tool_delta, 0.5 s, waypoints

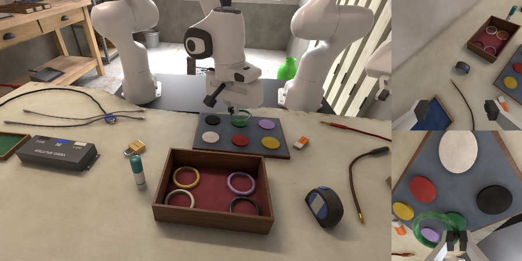R 121 375 571, 15 98 -12, -65 19 74, 7. L 392 197 327, -51 73 -45, -55 13 83, 80. Camera 444, 0 63 78, 100 -1 0

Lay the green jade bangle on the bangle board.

R478518514485504495497 L500500500
